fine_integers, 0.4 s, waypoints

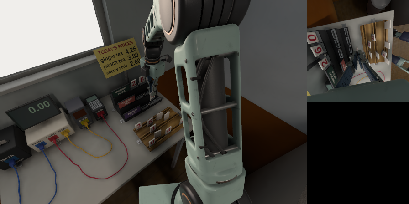R 517 85 163, 0 0 -100, -79 -61 0, 4. Base. Head -5 48. Camera -1 128 665, 67 -6 -74, -9 -100 0
51716,8511,16283,28185,-13861,39,439,0,0,0,-904,8389

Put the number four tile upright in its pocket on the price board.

57328,15031,17283,28203,-14012,117,0,7,-3,1,-899,8386
